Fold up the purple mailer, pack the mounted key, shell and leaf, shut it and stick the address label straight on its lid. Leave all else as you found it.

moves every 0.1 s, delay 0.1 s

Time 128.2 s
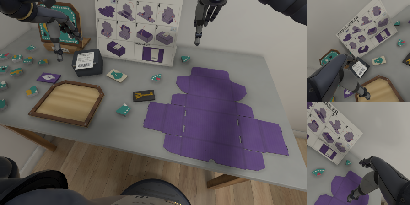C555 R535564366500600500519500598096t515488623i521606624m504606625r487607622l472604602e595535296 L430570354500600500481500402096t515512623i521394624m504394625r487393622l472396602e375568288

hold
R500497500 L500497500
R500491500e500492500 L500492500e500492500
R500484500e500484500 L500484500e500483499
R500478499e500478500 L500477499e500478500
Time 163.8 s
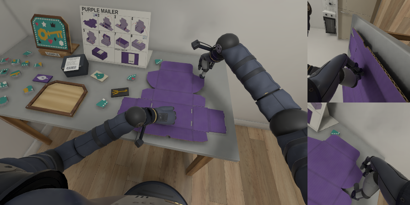C555 R556626384487598486512515598030t516516607i516578608m506544574r490540566l478539560e589588293 L514648335512575565401500517000t514453619i523456623m504452624r490457556l478458550e416624277

L498511501499500501500t498507502m500497502r500501503l500501502
Ll500500502
Lt497507501i505490503
Lt497507501m500496502
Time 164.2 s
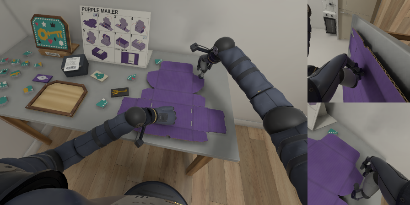C555 R556630387488599488512514598030t516516607i516578608m506544574r490540566l478539560e586588294 L514648335512575565402501517000t514454619i523457623m504452624r490458559l478460554e415624276

Li505490504
Li505490504
R499502502
hold
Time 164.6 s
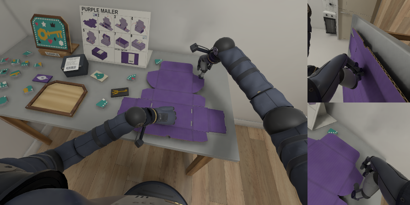C555 R556630387488599488512513598030t516516607i516578608m506544574r490540566l478539560e586588294 L514648335512575565402501518000t514455618i523457623m504453624r490458560l478459555e415624276

hold
hold
R501510505
R501520510
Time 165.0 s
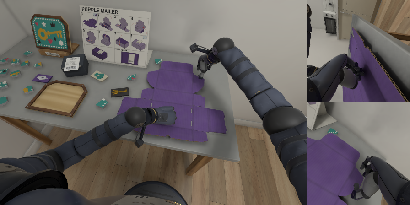C555 R556631388488599488512513598030t516516607i516578608m506544574r490540566l478539560e586588294 L514648335512575565402501518000t514455618i523457623m504453624r490458560l478459555e415624276

R500525512500500500500
R499524512501500500500
R499524510
R500523507 Lt496506502
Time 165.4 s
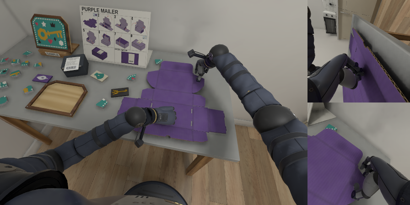C555 R556642392488599489512513598030t516516607i516578608m506544574r490540566l478539560e579589296 L514648335512575565402501518000t514455618i523457623m504453624r490458560l478459555e416624276

R499516500
R498508492e511507493
R499504489 Lm499495503
R499501489
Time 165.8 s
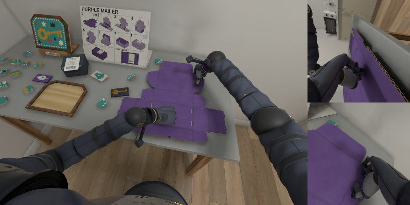C555 R556646390488599489512512599030t516516607i516578608m506544574r490540566l478539560e579590295 L514648335512575565402501518000t514455618i523457623m504453624r490458560l478459555e416624276

R498488489
R497473489
R497466487498500500500
R496466485497500501500i500496499m500499499
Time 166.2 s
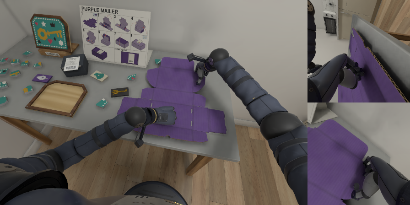C555 R555638386488599489512512599031t516516607i516581608m506544575r490540566l478539560e586592292 L514648335512575565402501518000t514455618i523457623m504452624r490458560l478459555e415624276

R496468482497500501500
R496470480497499500500i501495498
R495473477497499500500
R495476477i501494498
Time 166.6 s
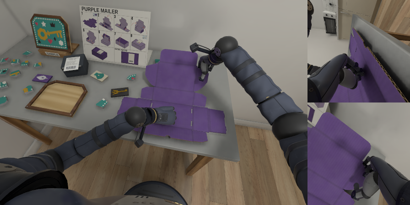C555 R553622376488598485512516598031t516516607i516581608m506543573r490540566l478539560e593589289 L514648335512575565402501518000t514455618i523457623m504452624r490458560l478459555e415624276

R497486485498500501500i501493498
Rm500500501 Lm500496502
Ri501493498
Ri501493497m500501502
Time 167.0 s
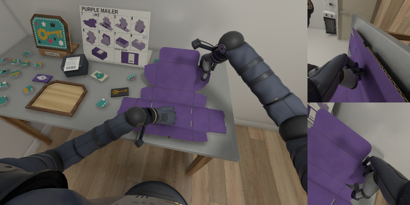C555 R553618372487598484512517598030t516516607i516579608m506543573r490540566l478539560e595589288 L514648335512575565402501518000t514455618i523457623m504452625r490458560l478459555e415624276

R499500498
R496491484499500500500 Lm501501499
R494483469497500500500e514497492 Lt501490496i504495502m500507496r500501501
R492482461496499501500i501493497m500502502 Lt503477489i502501500m500513491r500501500l501500500
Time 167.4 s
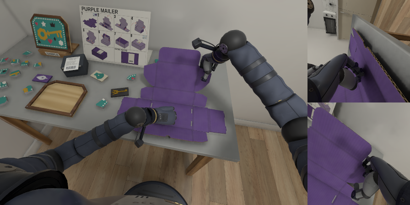C555 R552615366487598483512518598030t516516607i516579608m506543573r490540566l478539560e597589287 L514648335512575565402501518000t510460619i523457622m504449626r490458560l478459555e415624276

R492485458495498501500 Lt504475487i501503499m499514491r500499497l501499498
R493489457492496501500m499501502 Lt502486493i503497502m498510494r500499497
R493493457491495501500i500497499 Lt500495497i504492503m495506497
R493498457490494501500i500499500m500499500e511500490 Lt500504501i505488505m497503499r500499497l500500498
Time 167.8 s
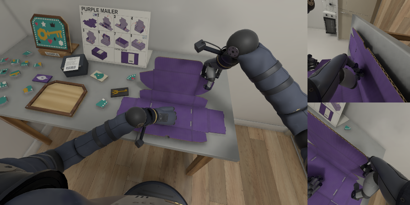C555 R549609347487596475508527596028t516516607i517574605m506544576r490540566l478539560e603589283 L514648335512575565402501518000t510454617i522460621m504448626r490458558l479458553e415624276

R493504457490494500500i499500501m500499499e515494490 Lt501507502i506487505m504501500
R493510458491494500500i499501501e518490489 L496509502t501506502r499500500l500500499
R494514461491495500500i499502501m500500499e516493488 Lr500501502l500501502
R496510477494497500500i499502501e508497493 Li505488504r500501503
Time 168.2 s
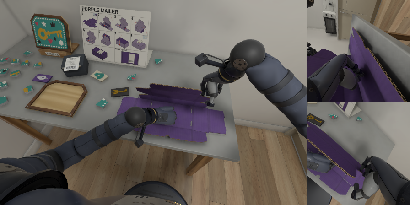C555 R546611327490592461500539592028t516516607i516575606m506543575r490540566l478539560e610587278 L514648335512575565402501518000t510458618i522459622m505449626r490458556l478459551e416624276

R499502497 Lr500501503l501501502
R503493522503502501500i499501501 Ll501500502
R506488542508505500500i499501501
R507490552510506500500 Lm500501499l500500501
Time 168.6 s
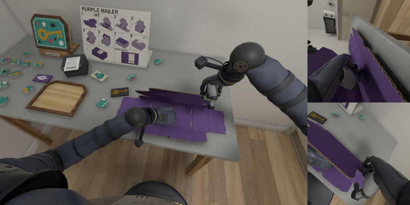C555 R546610329489592462500538592029t516516607i516577608m506544574r490540566l478539560e611585277 L514648335512575565402501517000t510458618i522459622m505449626r490459560l479460554e415624276

R507496554510506500500i499501500 Lm500502499
R508504553510507499500
R508511553510506499500
R508517552508503499500
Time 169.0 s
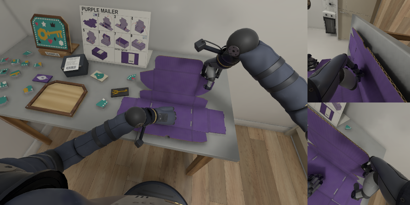C555 R549610352487596477510525596030t516516607i516578608m506544574r490540566l478539560e606583283 L514648335512575565402501517000t510459618i522459622m505449626r490459560l478460555e415624276

R508521547505501499500 L497506502498500501500
R504517529i500500499 L493491504497500501500
R501509510 L486475506495499500500
L474474508491499499500i502494502
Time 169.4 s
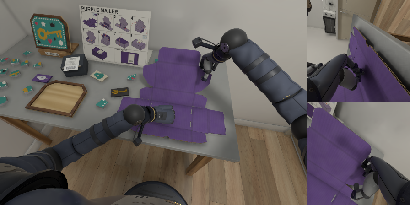C555 R552616367487598482511519597030t516516607i516578607m506544574r490540566l478539560e600584287 L511643335511578562401501517000t511460619i525452625m505450626r490459560l478460555e413622278

L463485507486499499500t501489496i499503499m500508496r500500501e472480510
L457494507484499499500t500510502i501496501m501500500r500501506l501501505e469479505
L456498509484499499500i500497501e469478503
L456499513484499499500t499511502e473478503
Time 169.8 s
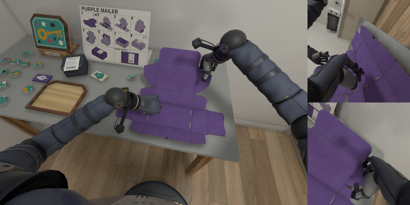C555 R552616368487598483511519598030t516516607i516578607m506544574r490540566l478539560e600584287 L496639338511588545401505515000t511461619i525452625m505450625r490460563l479460557e403615281

L457500516484498499500t500505502l500500501
L458502518485498498500t501501502i499500500
L459505520486499498500t502500502
L463512519488499498500t502498502
